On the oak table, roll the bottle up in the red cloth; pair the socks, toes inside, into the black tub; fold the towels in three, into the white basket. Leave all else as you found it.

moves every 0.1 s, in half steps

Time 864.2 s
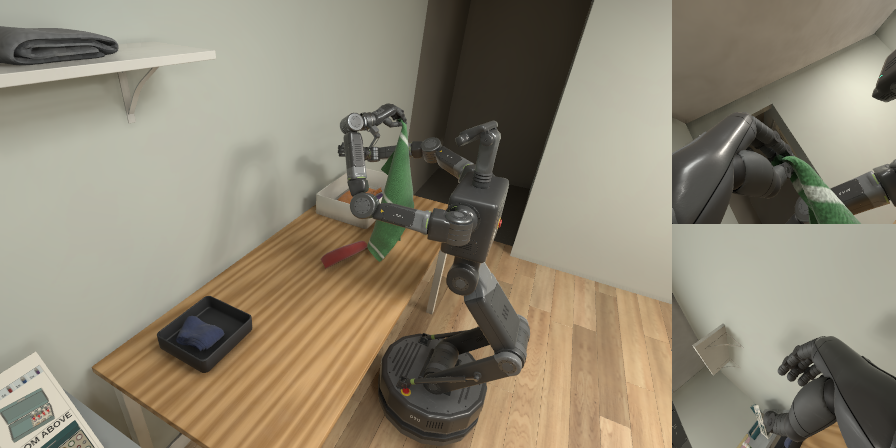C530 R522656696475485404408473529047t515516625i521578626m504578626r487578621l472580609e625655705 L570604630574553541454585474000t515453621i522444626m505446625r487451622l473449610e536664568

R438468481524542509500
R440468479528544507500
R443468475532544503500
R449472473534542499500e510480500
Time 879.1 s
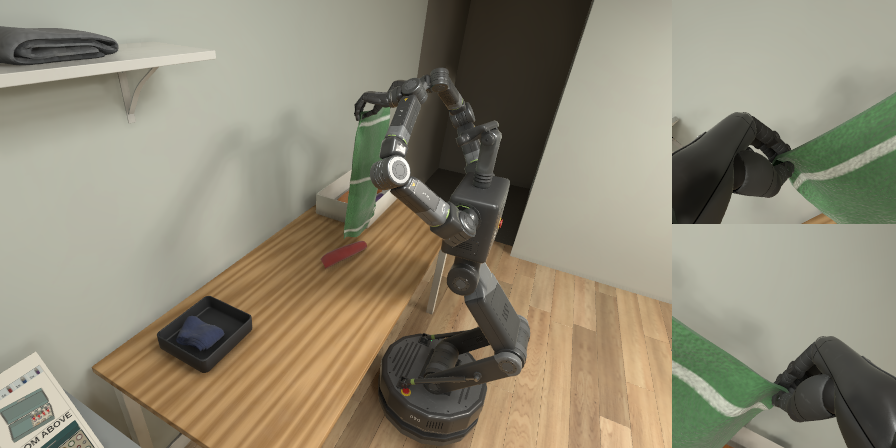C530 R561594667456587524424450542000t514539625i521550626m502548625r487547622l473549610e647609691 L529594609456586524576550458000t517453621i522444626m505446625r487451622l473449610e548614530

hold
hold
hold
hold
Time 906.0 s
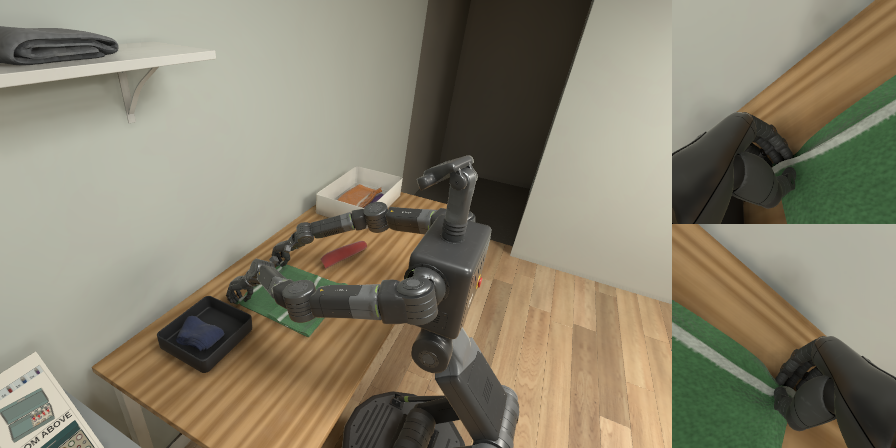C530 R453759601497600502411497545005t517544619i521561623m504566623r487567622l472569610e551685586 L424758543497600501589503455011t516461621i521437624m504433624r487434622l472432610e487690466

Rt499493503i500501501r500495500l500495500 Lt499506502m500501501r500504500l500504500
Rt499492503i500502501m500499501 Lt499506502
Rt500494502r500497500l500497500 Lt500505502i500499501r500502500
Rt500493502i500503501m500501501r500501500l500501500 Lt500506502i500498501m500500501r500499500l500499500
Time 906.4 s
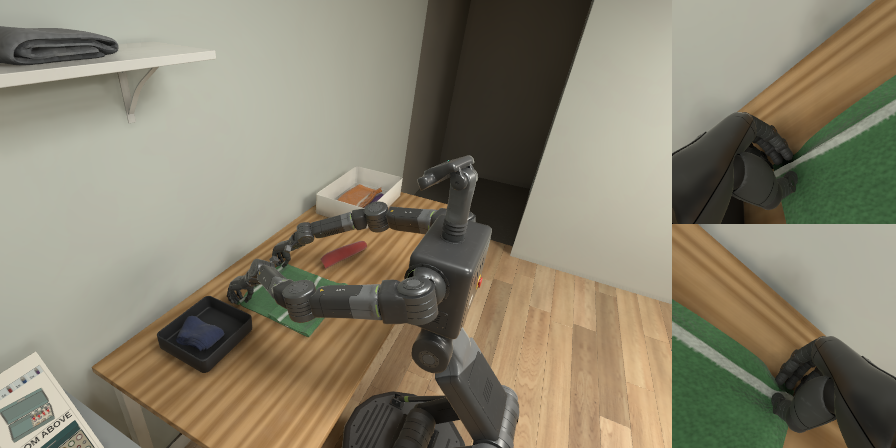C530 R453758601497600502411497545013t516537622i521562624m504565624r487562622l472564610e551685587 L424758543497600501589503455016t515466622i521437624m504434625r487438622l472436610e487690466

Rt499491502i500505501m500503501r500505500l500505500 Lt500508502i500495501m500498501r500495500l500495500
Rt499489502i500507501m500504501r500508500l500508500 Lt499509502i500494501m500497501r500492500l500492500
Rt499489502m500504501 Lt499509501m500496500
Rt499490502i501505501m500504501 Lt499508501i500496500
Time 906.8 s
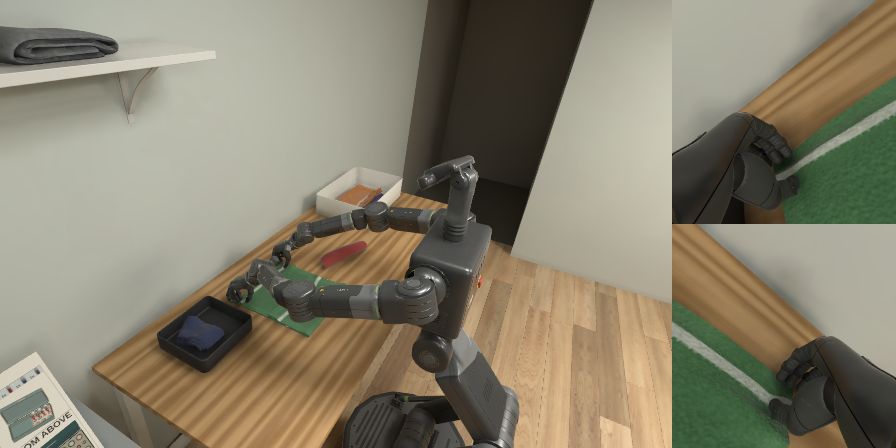C530 R453758601497600502411497545025t515529623i521568625m504568625r487569622l472571610e551685587 L424758543497600501589503455024t515471624i521432625m504432625r487431622l472429610e487689466

Rt499491502 Lt500508501i500497500m500497500
Lt500507501i500497500
Rt500497501i500499500m500499500r500499500l500499500 Lt500503500i500501500m500501500r500502500l500502500
Rt501506499i500497499m500498499r500495500l500495500 Lt501494499i500503500r500505500l500505500
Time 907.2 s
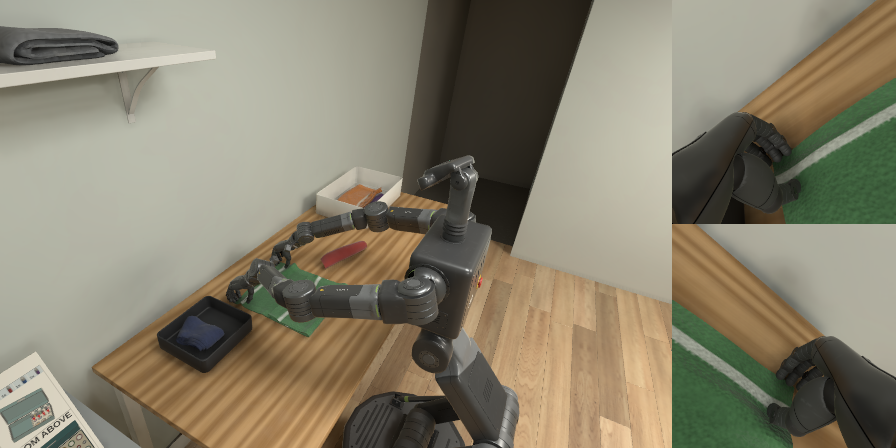C530 R453758601497600502411497545030t515525625i521570625m504570625r487569622l472571610e551685587 L424758543497600501589503455030t515475624i521430625m504430625r487431622l472429610e487689466

Rt501513497i499494499m500496499 Lt501484496i500508498m500504499
Rt502517495i499492498m500496498 Lt503474492i500513497m500506498
Rt502517495i499492498m500496499 Lt503470488i499516495m500508497r500502500l500502500
Rt502519493i500489497m500494498r500498500l500498500 Lt502480491m500507498r500502500l500502500
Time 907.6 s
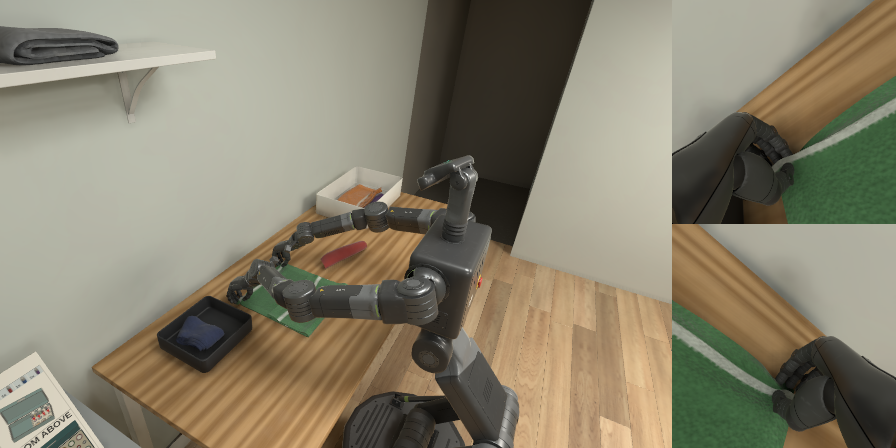C530 R453759601497600502411497545007t517542620i520562623m504565624r487565622l472567610e551685586 L424758543497600501589503455003t516455619i521439623m504437623r487435622l472433610e487690466

Rt501511496i500493498m500496499 Lt501490497i499508498m500504500r500503500l500503500
Rt500505499i500496500m500497500r500497500l500497500 Lt500497500i500505499m500501501r500503500l501503500
Rt499500501i500498500r500497500l500497500 Lt500501501i500504500r500503500l501503500
Rt499498501i500498500m500500501 Lt500502502i500504500r500503500l500503500
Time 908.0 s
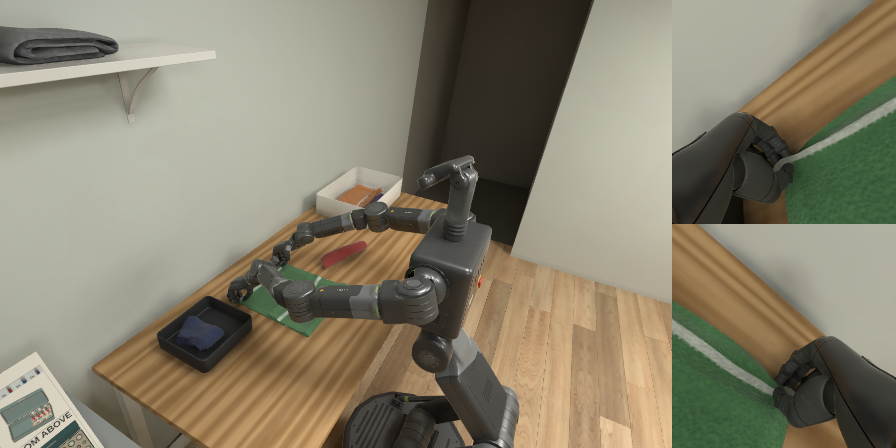C530 R453758601497600502411497545004t517543621i521561624m504562624r487561622l472563610e551685587 L424758543497600501589503455003t516457620i520439625m504438624r487439622l473437610e487690466

Rt499496502i500499500r500497500l500497500 Lt500505502i500502500m500500501r500501500l500501500
Rt499497501m500499501 Lt499513504i501499501m500499502r500497500l500498500
Rt500501500i500498500 Lt499514504i501498501
Rt500505498i500496499m500498500 Lt499509503i501500501m500500501r500499500l500499500
Rt501514495i500491498m500496499r500499500 Lt500500501i500501500r500505500l500505500
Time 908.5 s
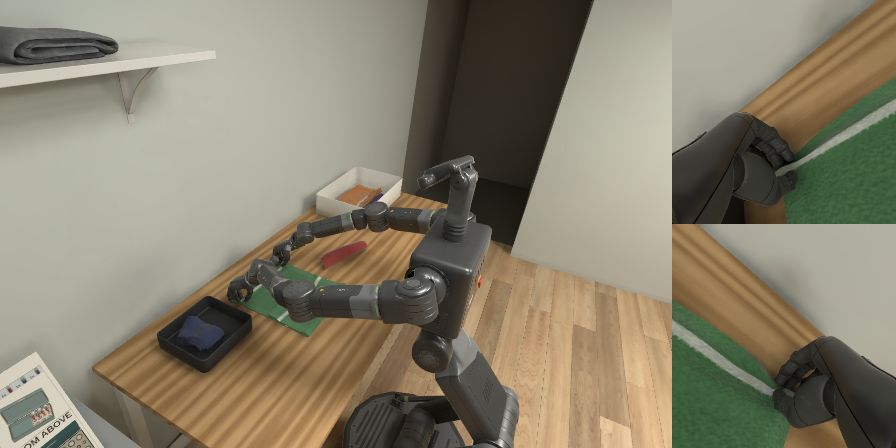C530 R453758601497600502411497545004t516542621i521560624m504561624r487559622l472561610e551685587 L424758543497600502589503455012t515465624i521438625m504438625r487437622l473436610e487689466

Rt501514494i500491497m500495498l500499500 Lt501490497i499505498m500503499
Rt501512495r500499500 L504504498500500500500t501486495i499508497m500504498r500505500
Rt501514494i499490497m500495498r500498500l501498500 Lt501487496l500502499
Rt502517492i499489496m500494498 Lt502484493i500510497m500505498
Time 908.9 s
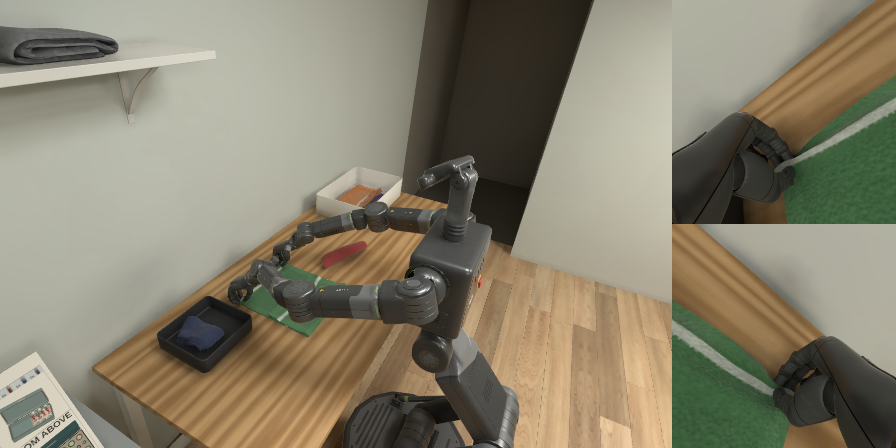C530 R453758601497600502411497545002t516543621i521559624m504561624r487558622l472560610e551685587 L424758543497600502589503455003t516459622i521441624m504440624r487442622l472441610e487690466

Lt502482492i500511496
Rt503521490i500486495m501492498 Lt503478489i499514495m501506498
Rt504527485i499482493m501491496l500499500 Lt504473485i499517493m501507497r500501500l500501500
Rt504529483i499481492m501490496r500499500 Lt504470483i499519492m501508497
Rt504531481i499479491m500489495l500498500 Lt505468481i499521491m500508497
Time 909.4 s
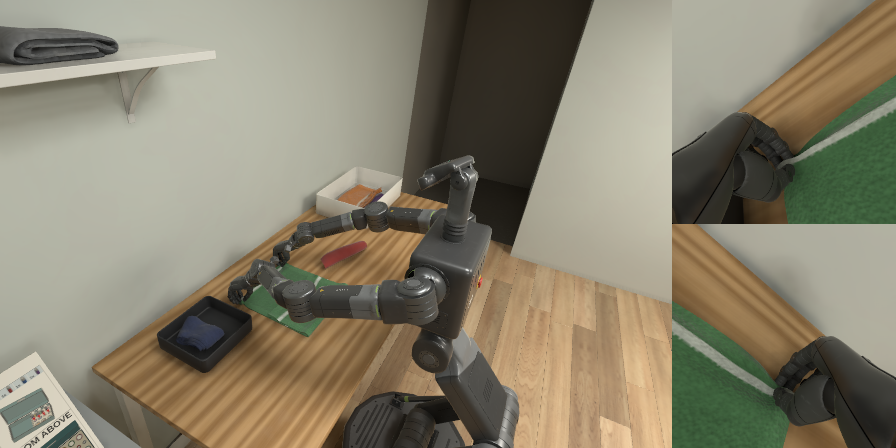C530 R453758601497600502411497545000t516544621i520559624m504560625r487556622l473558610e551685587 L424758543497600502589503455000t516456622i521441624m504442624r487444622l472442609e487690466

Rt505531481m500488495 Lm500509497r500501500
Rt504532481r500499500 Lt505467480i500522490m500510496r500502500l500501500
Rm501489495r500498500l500499500
Ri492480491m502490496l500499500 Li501524490l500502500
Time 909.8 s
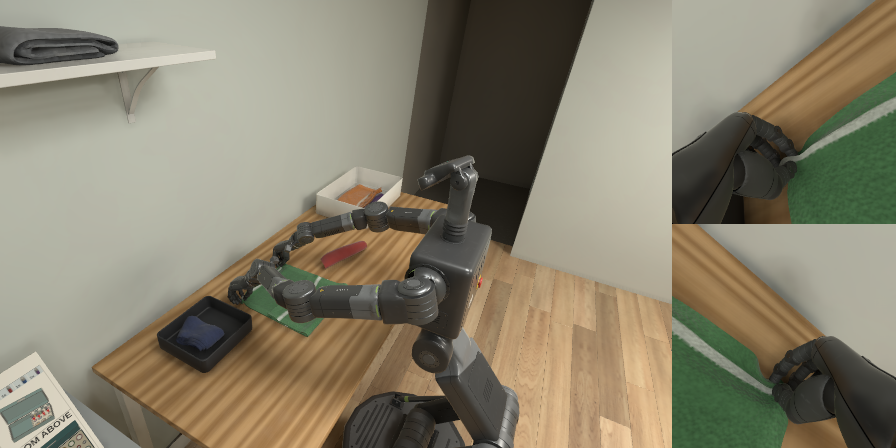C530 R453758601497600502411497545000t519547621i528558624m503557624r487555622l473556610e551685587 L424758543497600502589503455000t520454621i529441625m504446623r487446622l472443609e487690466

Rt502530481 Lt501468480r500501500
Ri492479491r500499500l500499500 Li491522491m501507497r500501500
Li494524490l500501500
Rt502531481 Li495525489r500502500
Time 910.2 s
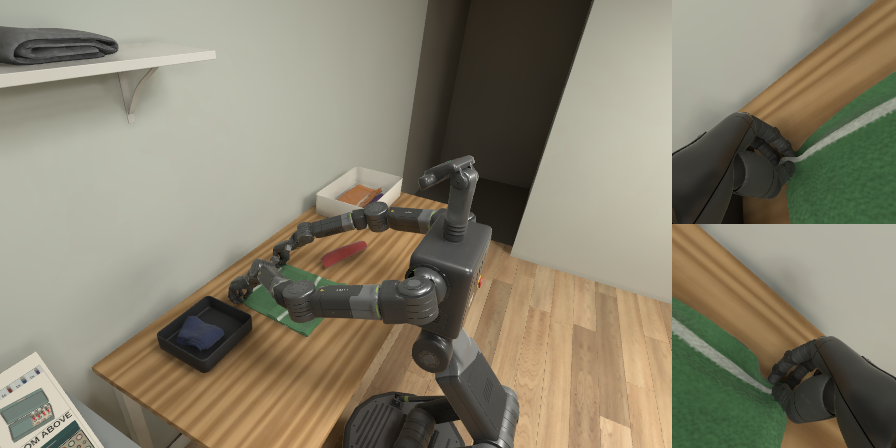C530 R454758601497600502411497545000t520547621i530557625m505557625r487553622l473555610e551685587 L424758544497600502589503455000t518453621i523439626m504447623r487447622l472445609e487690466

Rm500489495r500499500l500499500 Lt503468480m501507497l500502500
Li498527488
Rr500499500 Lm501508497
Rm500488494l500499500
R502496498t502531480i489480491r500499500 L500500496
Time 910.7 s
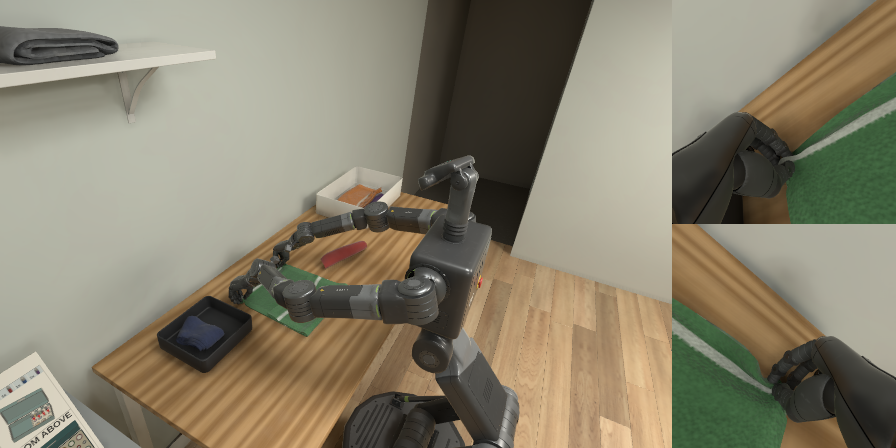C530 R454758601497600502411497545000t520547621i530557625m504556625r487552622l472554610e551685587 L424758544497600502589504454000t518453621i520439626m504446623r487448622l472447609e487690466

R506486496 L504490494500500500500e494488490
R510474494500500502500 L508476492500500502500
R514462492502502504500t501532480 L510462490502500504500
R518454492502502506500e519462534 L514452492502500506500
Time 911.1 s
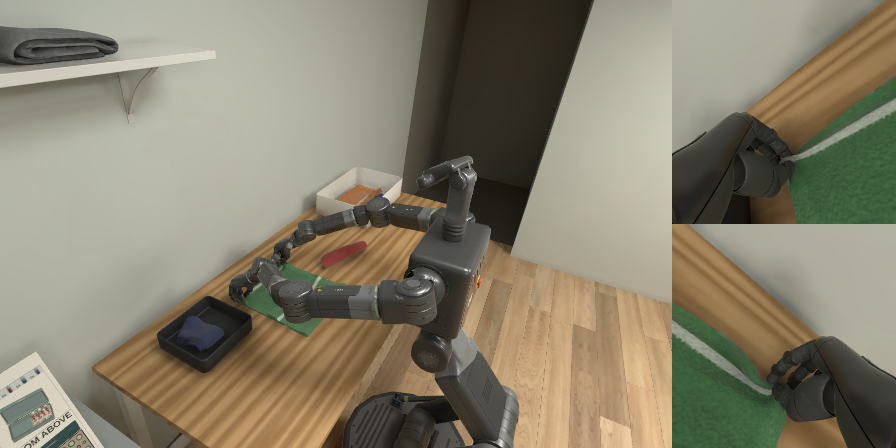C530 R455754600496600503411495546000t520548621i531557625m504556625r487552622l472554610e554682591 L425754542495600503589505455000t518453621i520438626m504446623r487448622l472447609e485687462

R520450492502500506500l500499500 L516450490502500504500
R518454492502500504500i489479491 L514454492502500504500
R516462494502500502500 L512460494502500504500
R510470496502500502500i491477490 L510472494
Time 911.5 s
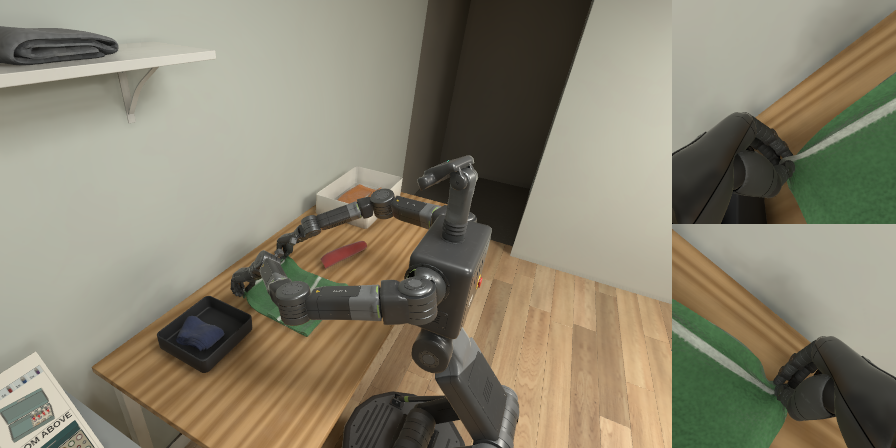C530 R458746599493600504411492546000t516549621i520560626m503556624r487552622l472553610e557675596 L427746541493600504589508454000t518453621i520438626m504446623r487448622l472447609e483683456

R508482498i499474488 L506482496
hold
Rm501488495r500499500
hold
hold
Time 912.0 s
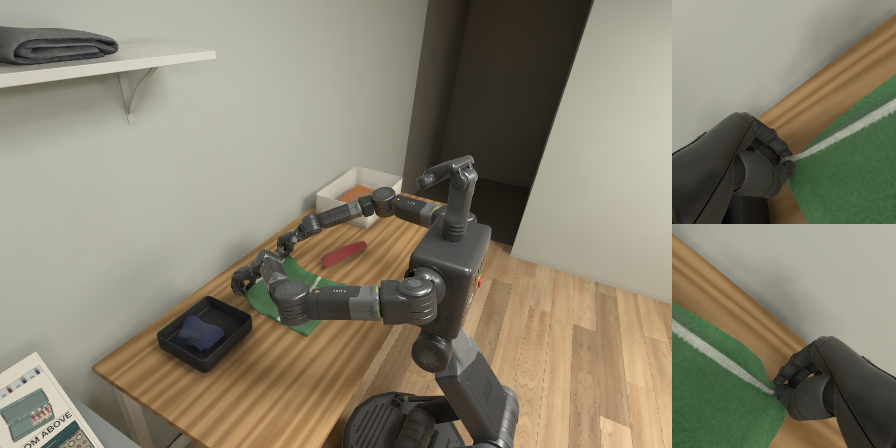C530 R458745599493600504411491546000t516549621i521560626m503555624r487551622l472553610e558674598 L428745541493600504589508454000t518453621i520438626m504446623r487448622l472447609e482682455

R514486494502502504500m502489495 L514484492502500504500
R528472485504502508500 L526472483504502508500
R543456477504502512500 L539458475506502512500
R551452471506500514500 L547452471508502514500
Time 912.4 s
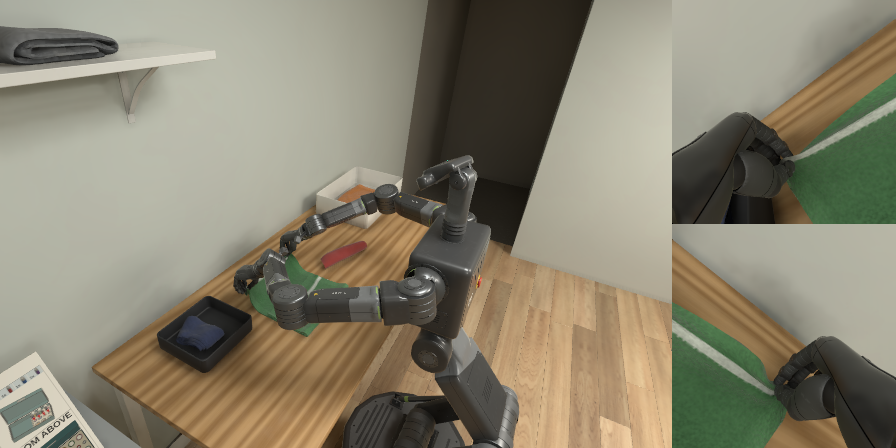C530 R462741596488599506412487546000t516549621i521560626m503555624r487551622l472553610e563671602 L431741539488599506588513454000t518453621i520438626m504446623r487448622l472447609e481681449

R557450469506500514500e545476537 L553450471508500514500e495484440
R559454467508502514500e543480533 L555454469508500516500e499486444
R559462469508502516500e541486529 L557464469508502516500
R559474467508502516500 L557474469508502516500
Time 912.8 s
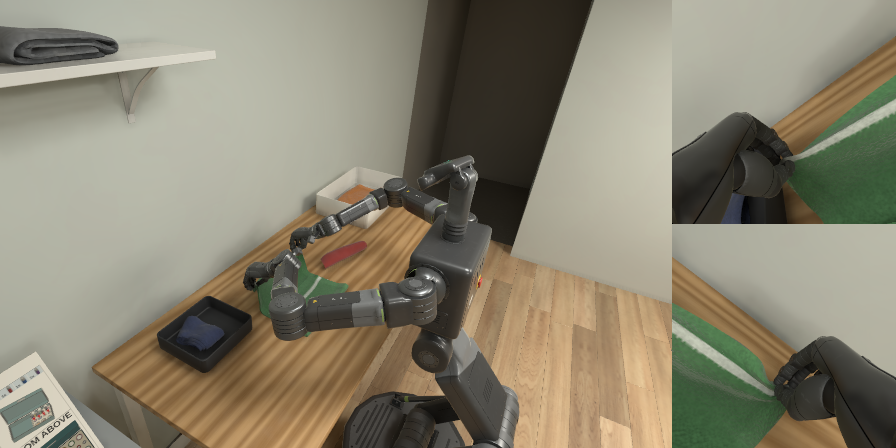C530 R472732591478597512415475546000t516549621i521560626m503555624r487551622l472553610e572667609 L441732533478597512585525454000t518452621i520438626m504446623r487448622l472447609e481679437

R559490467508502516500 L555490469508502514500
R559498465508502514500 L555500469508502514500
R561508465508502514500 L557510467508502514500e511518462
R565514465508502516500 L561514467508502516500
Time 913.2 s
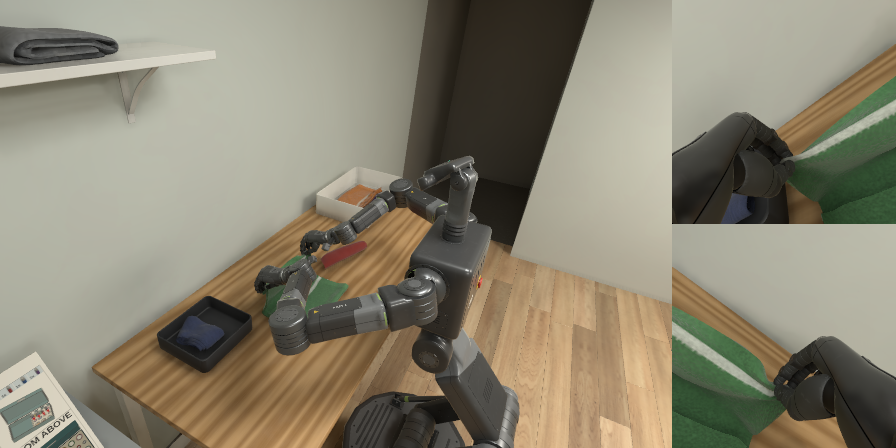C530 R482731585470594517418466545000t517548621i521560626m503555625r487551622l472553610e578671612 L450731528470594517582535455000t518452621i520438626m504446623r487448622l472447609e482682429

R565520465508500516500e520528508 L561516467508502516500
R563524467508502516500 L559522467508502516500
R557524469508502514500 L553524471506502514500
R551526471508502512500 L547526473506502514500
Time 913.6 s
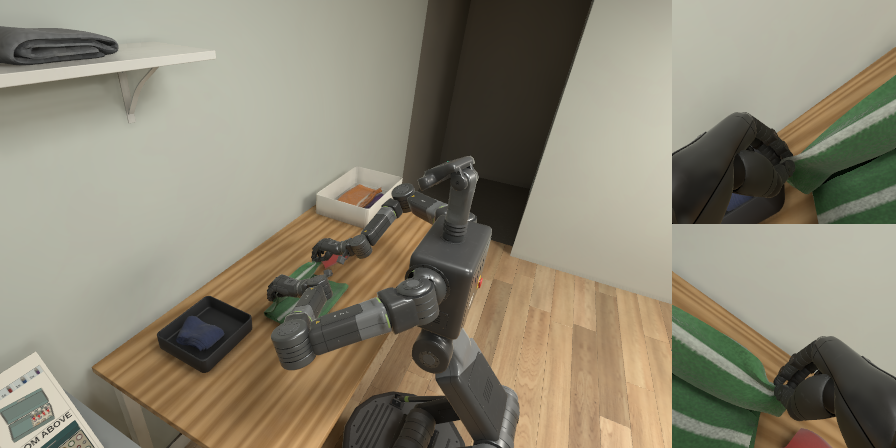C530 R494735578460589523423453544000t517548621i521560626m503555625r487551622l472553610e581677613 L462735521460588523577547456000t518452621i520438626m504446623r487448622l472447609e485688423

R545532475506500512500 L543532477506502512500e514528486
R539538477506500510500 L538538479506500510500e514528490
R536546481504502510500 L532546481506500508500e514530494
R534550481504502508500 L532550483504500508500
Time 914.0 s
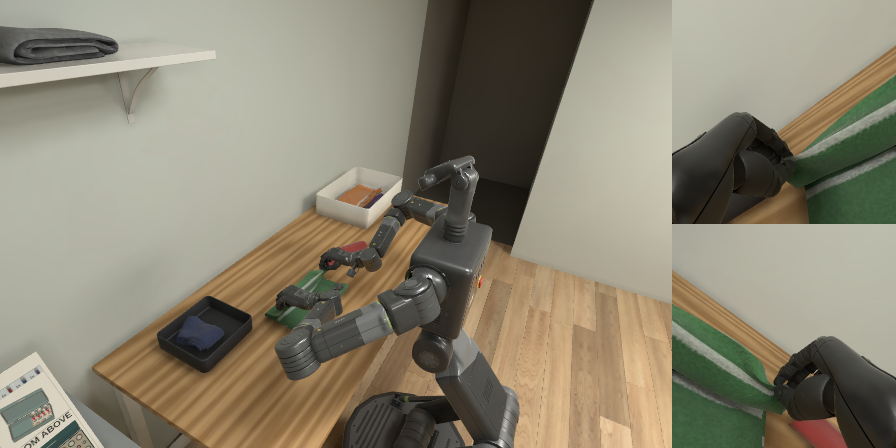C530 R502742574454584527427446543000t517548621i521560626m503555625r487551622l472553610e582685612 L469742518454584527573554458000t518452621i520438626m504446623r487448622l472447609e488694420

R532550483506500508500e498540486 L530548485504502508500
R528542485506500510500e496534486 L528540487506500510500
R526530487508500512500 L526532485506500512500
R524522487508500512500 L524524487508500514500
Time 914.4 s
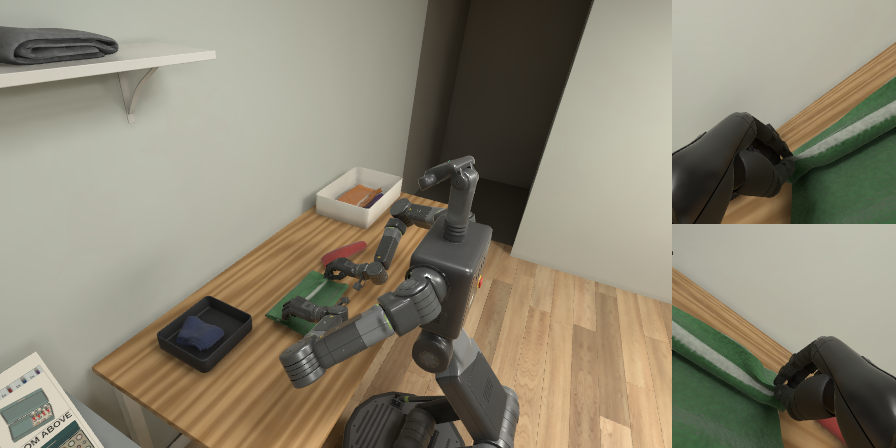C530 R507750571449580530431440541000t517548621i521560626m503555625r487551622l472553610e582692609 L474750515449580530569560460000t518452621i520438626m504446624r487448622l472447609e491700420

R522514490508500514500 L522514488508500514500
R520512490506500512500 L518510492508500512500
R514506494504500508500 L512504494504500508500
hold
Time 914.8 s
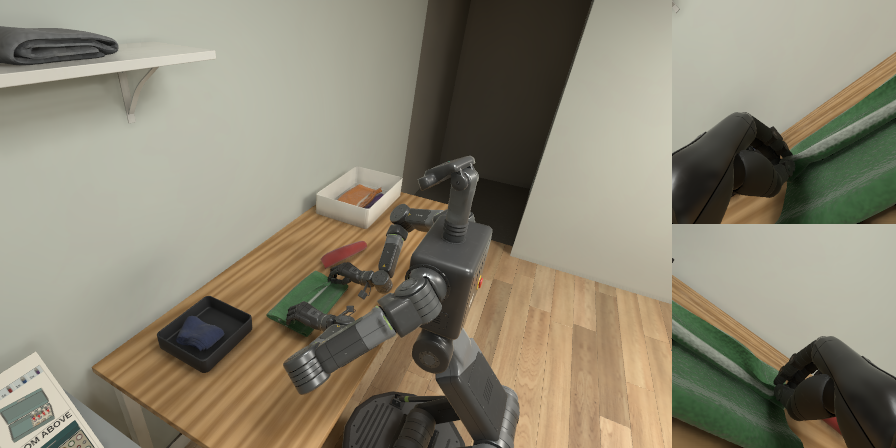C530 R510753569443575534435434538000t517548621i521560626m503555625r487551622l472553610e582697608 L477753513443575534564567463000t518452621i520438626m504446624r487448622l472447609e493704419

hold
hold
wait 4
R500496500t503524486i499478491m501492496r500502500l500501500 Lt501477486i500524490m501506497r500499500l500498501
Rt500504497i500490496m501499498r500506500l500505500 L502496500t499496498i501513496m501500500r500495500l500494501
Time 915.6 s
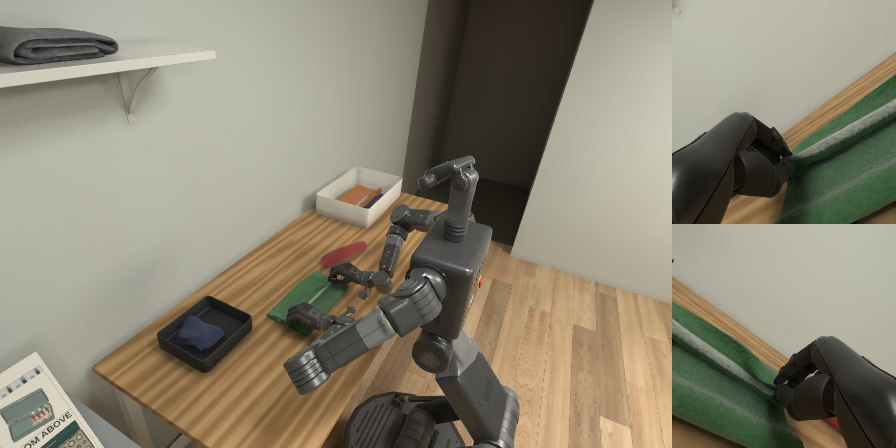C530 R510752569443575534436433538000t517548621i520560626m503555625r487551622l472553610e582697608 L477753513442574534564567462000t518452621i519438626m504446624r487448622l472446609e493704419

R502496500t499490503i501497499m501502501r500507500l500507500 Lt497511503i502505499m500496502r500493500l499493500
R502496500t498482503i501502499m501508501r500511500l500510500 L502494500500500498500t496517503i502500499m500491502r500492499l500493500
R502494500500500498500t497484504i500498499m500504501r500504500l500505500 Li500503499m500494502r500496500l501496500
R502492500498500498500t498483502i500505500m500508500r500507500l500507500 L502494498t497515501i500495499m500491500r500493500l501493500
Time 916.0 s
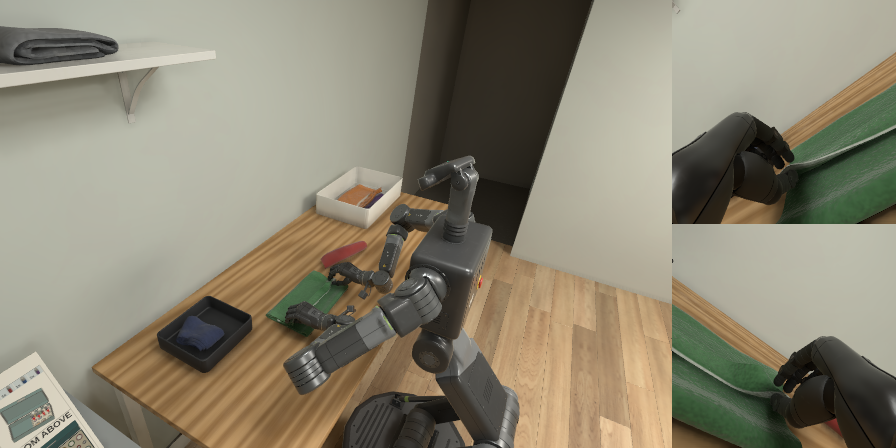C530 R510752569443575534435434538012t515534624i521560625m504561626r487561622l472562610e582697608 L477752513443575534565566462012t515466624i521440625m504439626r487440621l472438609e493704419

R502492498498500498500t499496501i500502500m500502500r500502500l500502500 L502494498498500498500t499504501i500498500m500498500r500497500l500497500
R502492498498500498500t500495500i500507500m500506500r500507500l500507500 L502490500t500505500i500493500m500494499r500492500l500492500
R502488498498500496500t501502499i500502500m500501500r500502500l500502500 L504488500496500496500t501500500i500497500m500498500r500496500l500497500
R502484500496500492500t501496499i500507500m500506500r500507500l500507500 L504484500496500492500t501506500i500492500m500492500r500492500l500492500
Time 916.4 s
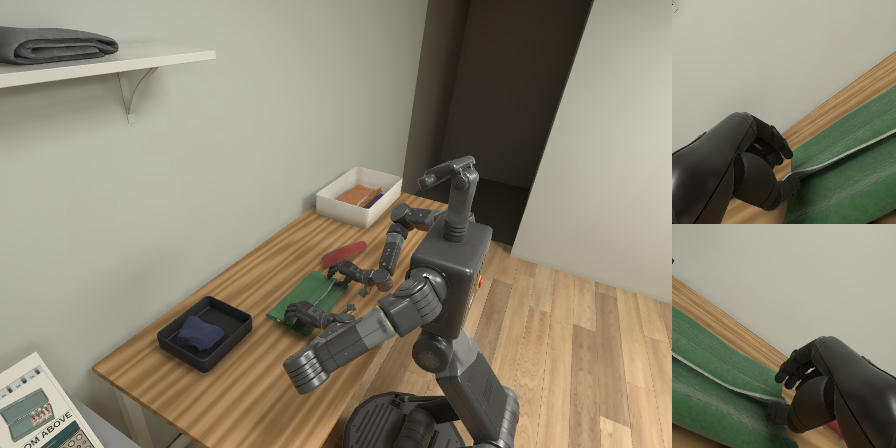C530 R510751569444576533434435539024t515527625i521566625m504566626r487566622l472568610e583696608 L477751513444576533566565461024t515473624i521434625m504434625r487433622l472431609e493703418

R500482500494500490500t500500499i500501500m500501500r500501500l500501500 L504482500494498490500t500501500i500498500m500498500r500498500l500498500
R500482500494498488500t500494500i500506500m500506500r500506500l500506500 L502480500494498488500t500506500i500493500m500494500r500494500l500494500
R500480500492498486500t500498500i500502500m500502500r500502500l500502500e500470512 L502480500492498486500t500502500i500498500m500499500r500499500l500498500
R496478502490498482500t500492501i500507500m500507500r500507500l500508499 L498478502490500482500t500507500i500493500m500493500r500493500l500493500e484470502
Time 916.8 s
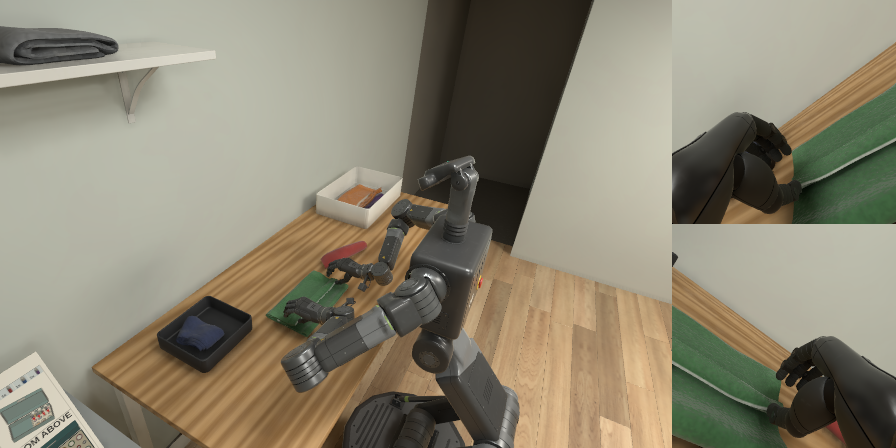C530 R511748569450582529429442541032t515524624i521570625m504570626r487571622l472572610e583692610 L478748513450582529571558460034t515477624i521428625m504428625r487428622l472426609e492701418

R490476502488498478500t500498500i500501500m500501500r500501500l500502499 L496476506490500480500t500502500i500499500m500498500r500498500l500498500
R486474506487498476500t500493500i500506500m500506500r500506500l500506500 L492474508487498476500t500507500i500494500m500493500r500493500l500494500
R482474506485498472500t500499500i500501500m500501500r500501500l500501500 L490476510485498472500t500502500i500499500m500499500r500499500l500499500
R480478508483498470500t500494500i500507500m500507500r500507500l500506500 L486476510483498470500t500507500i500493500m500494500r500494500l500493500
